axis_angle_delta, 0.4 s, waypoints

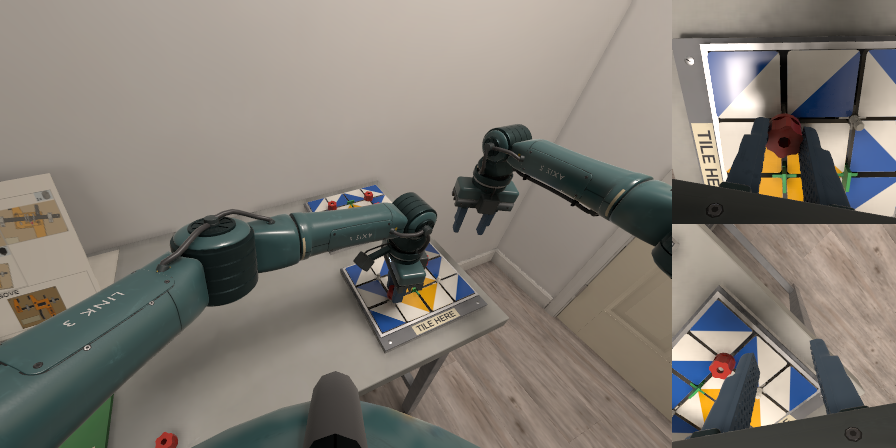R 595 -305 120, 1 1 -100, -14 -99 -1, 42. L 468 -125 55, 0 0 -100, 99 16 0, 26. Base. Head 0 42. Camera 112 0 572, 74 0 -67, 0 -100 0

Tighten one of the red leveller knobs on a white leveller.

right position: 0.1 0.0 0.0
left position: -0.2 0.0 -0.2; rotation: 0.01 -0.03 -1.00 0.5; gripper: 0.0
base: 0.0 0.0 0.0
head: -0.1 0.0
